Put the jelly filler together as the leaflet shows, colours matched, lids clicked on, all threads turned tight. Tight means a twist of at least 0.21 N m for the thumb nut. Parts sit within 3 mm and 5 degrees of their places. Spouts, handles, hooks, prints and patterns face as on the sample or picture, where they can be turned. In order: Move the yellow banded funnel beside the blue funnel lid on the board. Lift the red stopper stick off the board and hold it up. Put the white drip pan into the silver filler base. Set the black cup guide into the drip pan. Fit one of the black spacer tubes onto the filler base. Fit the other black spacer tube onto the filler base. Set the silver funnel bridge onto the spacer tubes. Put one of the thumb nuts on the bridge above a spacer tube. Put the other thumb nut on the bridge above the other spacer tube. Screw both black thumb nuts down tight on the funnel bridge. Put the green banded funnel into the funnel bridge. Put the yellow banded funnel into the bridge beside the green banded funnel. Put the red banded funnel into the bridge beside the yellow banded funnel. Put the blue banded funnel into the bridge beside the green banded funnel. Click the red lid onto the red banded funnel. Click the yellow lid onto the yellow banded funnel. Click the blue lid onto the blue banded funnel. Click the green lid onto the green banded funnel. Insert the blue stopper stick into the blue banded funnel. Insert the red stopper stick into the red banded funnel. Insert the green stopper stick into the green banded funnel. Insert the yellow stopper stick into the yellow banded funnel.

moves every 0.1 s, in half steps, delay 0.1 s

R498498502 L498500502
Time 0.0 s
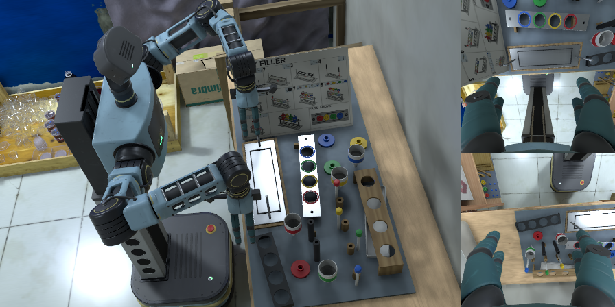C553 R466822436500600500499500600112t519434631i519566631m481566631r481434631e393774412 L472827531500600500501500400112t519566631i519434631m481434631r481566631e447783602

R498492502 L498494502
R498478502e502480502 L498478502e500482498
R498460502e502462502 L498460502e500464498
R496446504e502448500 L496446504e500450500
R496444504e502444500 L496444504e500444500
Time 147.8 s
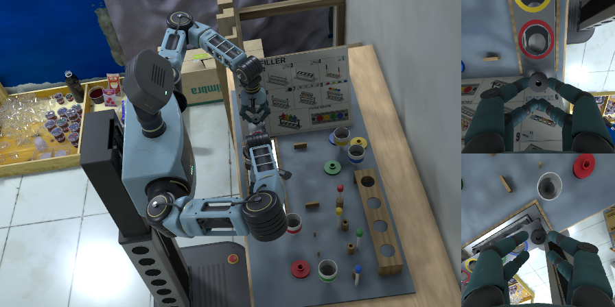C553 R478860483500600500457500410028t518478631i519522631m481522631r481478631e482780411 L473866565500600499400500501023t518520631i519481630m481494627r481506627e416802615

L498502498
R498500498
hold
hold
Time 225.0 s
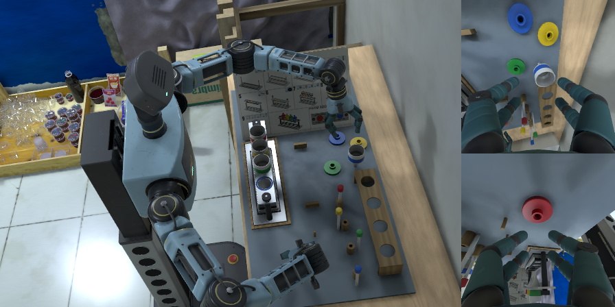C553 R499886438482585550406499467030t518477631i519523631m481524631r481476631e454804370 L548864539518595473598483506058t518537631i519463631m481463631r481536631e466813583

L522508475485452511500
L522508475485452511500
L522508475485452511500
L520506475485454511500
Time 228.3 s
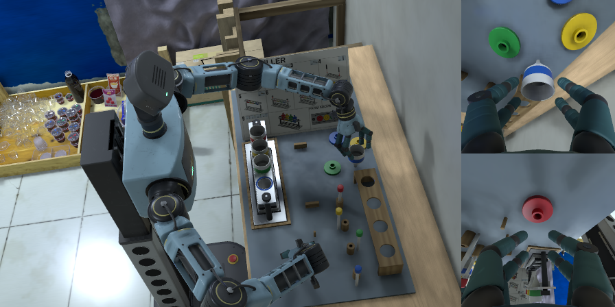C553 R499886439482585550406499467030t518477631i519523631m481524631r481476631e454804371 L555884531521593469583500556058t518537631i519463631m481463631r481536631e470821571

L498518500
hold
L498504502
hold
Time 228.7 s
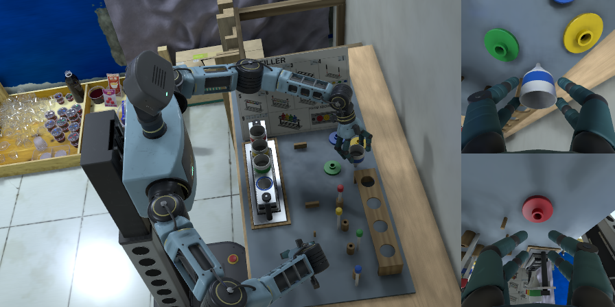C553 R499886439482585550406499467030t518477631i519523631m481524631r481476631e454804370 L555886531521593469583500556058t518537631i519463631m481463631r481536631e470822570

Lt500494500i500506500m500506500r500494500
Lt500488500i500512500m500512500r500488500
Lt500497500i500502500m500502500r500498500
Lt500496500i500507499m500507499r500493499
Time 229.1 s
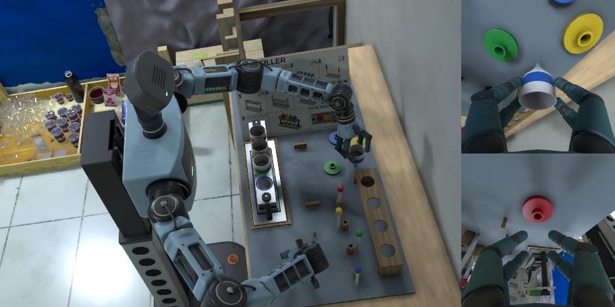C553 R499886439482585550406499467030t518477631i519523631m481524631r481476631e454804370 L555886531521593469583500556045t518530631i519469631m481469631r481531631e470822570

Lt500494499i500512498m500511498r500489498
Lt500492499m500512498r500487498
Lr500489498
Li500510498m500510498
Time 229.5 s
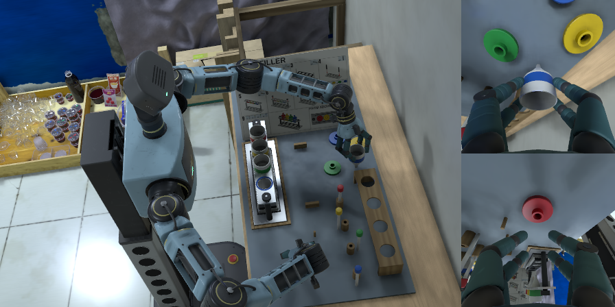C553 R499886439482585550406499467030t518477631i519523631m481524631r481476631e454804370 L555886531521593469583500556041t519529631i519472631m481472631r481528631e470822570

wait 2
L496480502t500493498i500511497m500511497r500489497
L492462499i500512497m500512497r500488497
L471438490500504500500
L443424478502510500500
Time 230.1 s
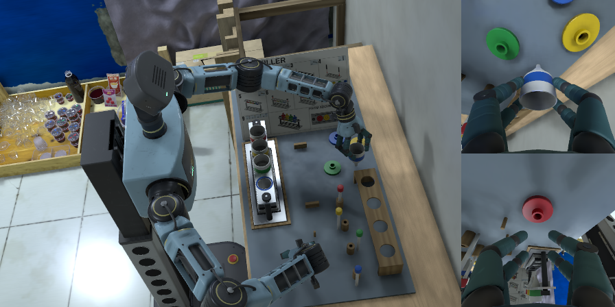C553 R499886439482585550406499467030t518477631i519523631m481524631r481476631e454804370 L554881531521593469583500556040t519528630i519472631m481472631r481528631e470820572

L412422466502516500500
L387430456502522502500
L371438451500524502500
L365442449500526502500
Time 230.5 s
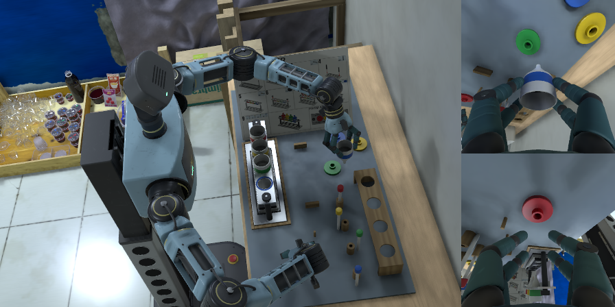C553 R499886439482585550406499467030t518477631i519523631m481524631r481476631e454804370 L539870525519593468588499548040t519528630i519472631m481472631r481528631e464817584

L361444447500528502500
L361444447500528502500e473480540
L361444445500528504500e480478531
L361444445500526504500
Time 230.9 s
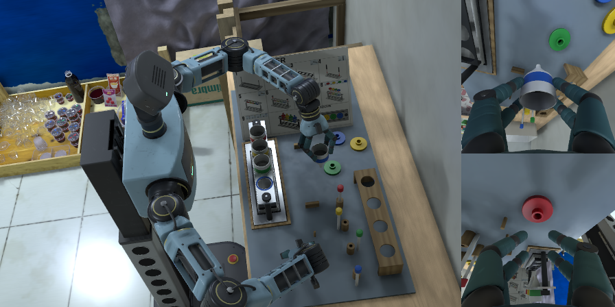C553 R499886439482585550406499467030t518477631i519523631m481524631r481476631e454804371 L516860515513593466594499533040t519528630i519472631m481472631r481528631e459814592

L361444445500526504500
L363444447498528502500
L363444447498528502500
L365446447498528502500
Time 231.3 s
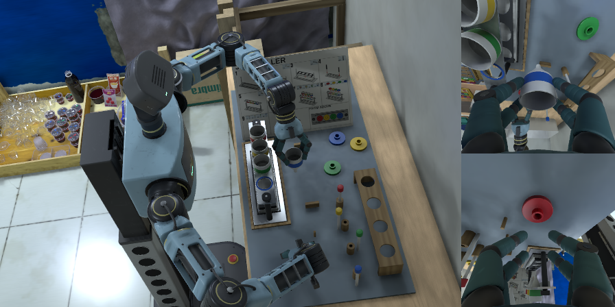C553 R499886439482585550406499467030t518477631i519523631m481524631r481476631e454804371 L494851506508593464598499520040t519528630i519472631m481472631r481528631e458812594

L375452451498524502500
L393464459498522502500
L420490471498516502500
R498498502 L449516483
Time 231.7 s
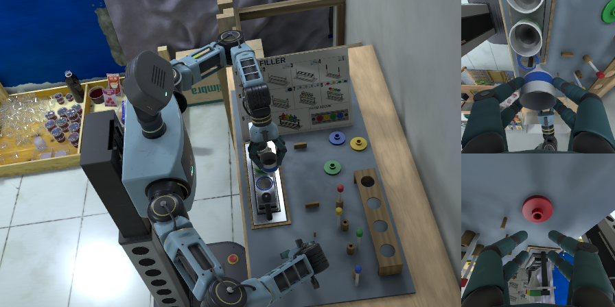C553 R499886439482585550406499467030t518477631i519523631m481524631r481476631e454804371 L479847499504593463600499509040t519528630i519472631m481472631r481528631e459810593

L473526490500506502500
L486524497
L494514500
hold
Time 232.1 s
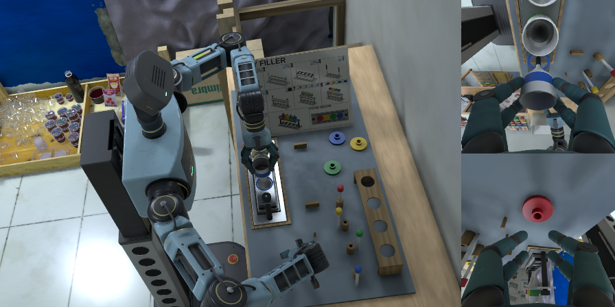C553 R499886439482585550406499467030t518477631i519523631m481524631r481476631e454804371 L477850499503593463600500508040t519528630i519472631m481472631r481528631e459812593

hold
hold
hold
L500514500
L500530500
